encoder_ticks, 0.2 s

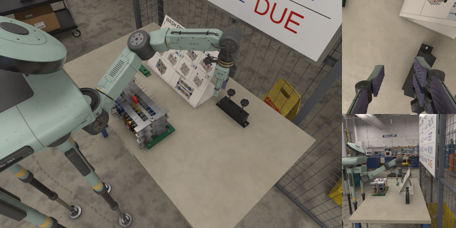R joints -17 114 80 76 -113 -105 6, 725 -232 203, -2 0 -100, 94 35 -2, 44. Torso joints 611. Base. Camera 133 -619 958, 37 45 -81, 77 -64 0
1855,3350,2957,2908,765,850,2114,44,611,0,0,2048

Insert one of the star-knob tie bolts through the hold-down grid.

1955,3339,3021,2715,814,845,2175,44,611,0,0,2048
